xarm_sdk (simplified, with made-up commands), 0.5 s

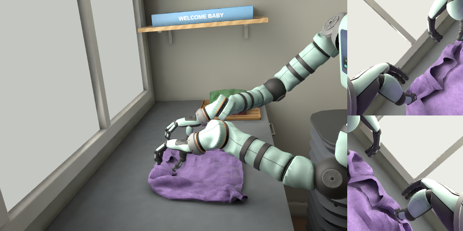R 634 -16 850, 46 8 -88, 87 15 47, 36, tips 13 15 104, 18 64 105, 3 64 105. L 627 146 850, 46 -7 -89, -88 12 -47, 35, tips 13 -15 104, 18 -64 105, 3 -64 105. Base. Camera 406 958 1290, 21 -92 -32, -98 -20 -9
right.set_servo_cartesian([634.0, -16.5, 850.3, 151.9, -0.1, 100.1])
right.set_gripper_position(376)
right.move_thumb(12.7, 15.4, 104.3)
right.move_index(17.6, 63.6, 104.9)
right.move_middle(3.4, 63.6, 105.0)
left.set_servo_cartesian([626.9, 146.2, 850.3, -152.3, -0.1, -98.0])
left.set_gripper_position(374)
left.move_thumb(12.6, -15.4, 104.3)
left.move_index(17.7, -63.5, 105.5)
left.move_middle(3.3, -63.5, 105.3)
base.move(0.0, 0.0, 0.0)

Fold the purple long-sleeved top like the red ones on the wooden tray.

right.set_servo_cartesian([650.8, -5.1, 840.1, 161.3, -0.1, 104.5])
right.set_gripper_position(335)
right.move_thumb(13.0, 17.3, 104.1)
right.move_index(17.6, 61.6, 104.9)
right.move_middle(3.4, 61.7, 105.0)
left.set_servo_cartesian([639.6, 136.7, 840.4, -161.6, -0.2, -103.4])
left.set_gripper_position(339)
left.move_thumb(12.7, -16.6, 103.9)
left.move_index(17.7, -62.0, 105.0)
left.move_middle(3.3, -61.2, 104.8)
